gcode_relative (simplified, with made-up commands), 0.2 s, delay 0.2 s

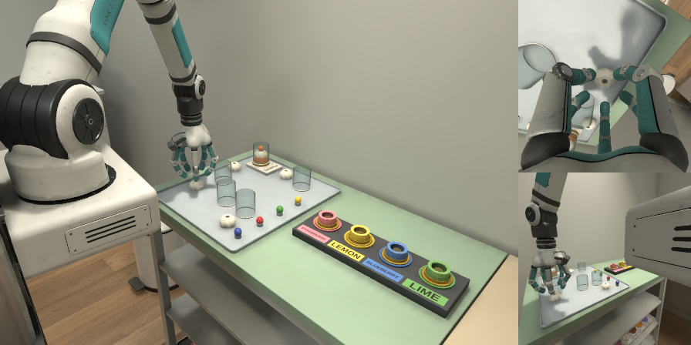R 447 320 63, 0 0 -100, 42 91 0, 53, tips 0 -35 147, 33 -11 147, 20 27 146, -20 28 146, -33 -10 147. Base. Camera -27 -618 581, 54 71 -45, 80 -60 0

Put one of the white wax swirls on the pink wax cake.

G91 G1 X-0.7 Y0.1 Z-18.2 A0.0 B0.0 C0.0 S53.0
